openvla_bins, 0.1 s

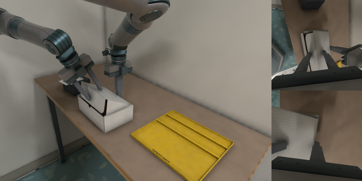R -82 23 884, -3 89 46, 74 -29 61, 0. L -183 9 789, 31 66 68, 68 -66 33, 56. Base. Camera 502, 4 -89 -46

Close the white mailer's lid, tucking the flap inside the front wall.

128 128 128 128 128 128 0 127 131 129 131 130 125 111 128 128 128
